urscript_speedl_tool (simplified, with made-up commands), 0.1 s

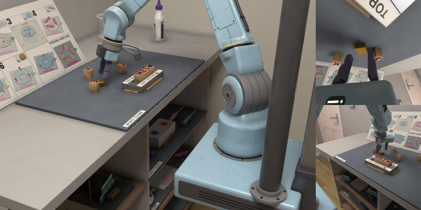R -174 517 1291, -26 96 -11, 39 0 -92, 38. Camera 573, 0 44 90, 100 0 0

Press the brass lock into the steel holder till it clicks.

speedl(in_tool([-0.003, -0.005, 0.005, 0.00, 0.00, 0.00]), a=5)
rq_move(121)
